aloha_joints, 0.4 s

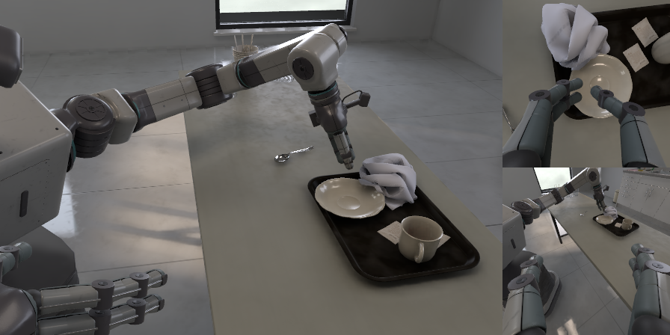R joints 102 35 -27 96 126 -92 60, 629 -89 291, -19 89 -42, 97 23 4, 126, tips 0 -75 146, 12 74 147, -12 74 147. L joints 85 84 -31 95 -107 100 -50, 624 559 100, 33 22 -92, 58 -81 2, 11, tips 0 15 146, 12 -13 147, -12 -14 146. Torso joints 39. Camera 923 -252 592, -47 71 -53, 82 57 2
[1.489, 1.466, -0.534, 1.667, -1.861, 1.751, -0.869, 0.09, 0.000, 0.015, 0.146, 0.012, -0.013, 0.147, -0.012, -0.014, 0.146, 1.789, 0.608, -0.465, 1.680, 2.193, -1.610, 1.048, 1.00, 0.000, -0.075, 0.146, 0.012, 0.074, 0.147, -0.012, 0.074, 0.147, 0.039]

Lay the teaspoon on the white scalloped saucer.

[1.417, 1.862, -0.655, 1.806, -1.603, 1.550, -0.621, 0.09, 0.000, 0.015, 0.146, 0.012, -0.013, 0.147, -0.012, -0.014, 0.146, 1.788, 0.607, -0.466, 1.678, 2.192, -1.611, 1.046, 1.00, 0.000, -0.075, 0.146, 0.012, 0.074, 0.147, -0.012, 0.074, 0.147, 0.039]
